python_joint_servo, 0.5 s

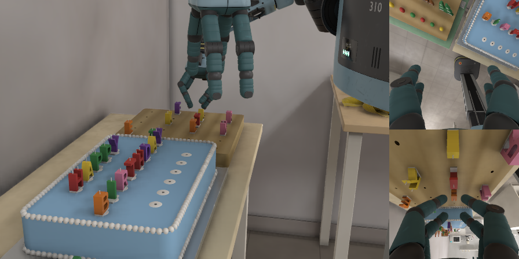R joints 58 110 -84 102 -43 61 -5, 335 -454 967, 24 55 -80, -92 40 0, 23, tips 18 -19 131, 19 20 131, -19 19 131, -19 -19 131. L joints 129 50 -109 100 -64 98 -43, 452 223 1185, 0 0 -100, 0 -100 0, 112, tips 19 66 131, 19 -66 131, -19 -66 131, -19 66 131. Torso joints 747. Base. Camera 603 815 1314, -19 -93 -31, -98 20 1
right.servo_j([1.006, 1.926, -1.458, 1.783, -0.746, 1.065, -0.088])
right.gripper.move(0.023)
right.move_thumb(0.018, -0.019, 0.131)
right.move_index(0.019, 0.020, 0.131)
right.move_middle(-0.019, 0.019, 0.131)
right.move_ring(-0.019, -0.019, 0.131)
left.servo_j([2.259, 0.869, -1.906, 1.739, -1.111, 1.704, -0.744])
left.gripper.move(0.112)
left.move_thumb(0.019, 0.066, 0.131)
left.move_index(0.019, -0.066, 0.131)
left.move_middle(-0.019, -0.066, 0.131)
left.move_ring(-0.019, 0.066, 0.131)
torso.move(0.747)
base.move(0.000, 0.000, 0.000)

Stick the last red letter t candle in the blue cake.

right.servo_j([0.996, 1.907, -1.489, 1.754, -0.739, 1.045, -0.125])
right.move_middle(-0.019, 0.018, 0.130)
right.move_ring(-0.019, -0.018, 0.131)
